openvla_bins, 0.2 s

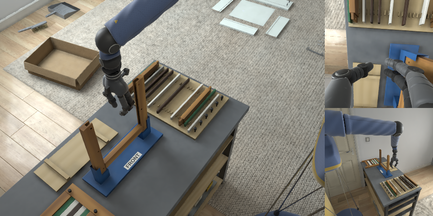R -180 -6 1396, 2 65 76, 80 44 -40, 29, tips 0 -26 177, 15 25 178, -15 25 178. Base. Camera 1189, -2 -65 -76

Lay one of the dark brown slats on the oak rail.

151 107 148 128 128 128 45 128 130 128 128 126 128 128 126 128 128 128 128
